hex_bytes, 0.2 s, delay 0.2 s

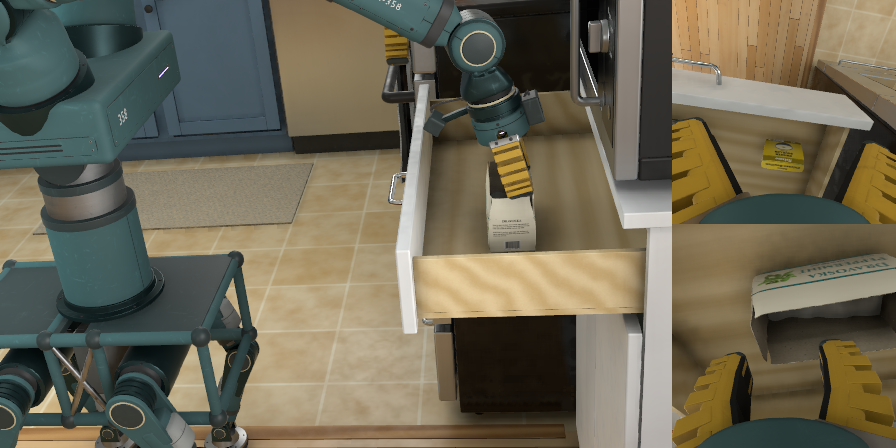R 185 528 1138, 25 97 -3, 13 0 99, 53. L 54 429 1433, 0 100 0, 13 0 99, 87. Camera 631, -5 45 89, 99 11 0

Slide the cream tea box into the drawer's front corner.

83C8AD7FD7F58668056738007FE800800800801009
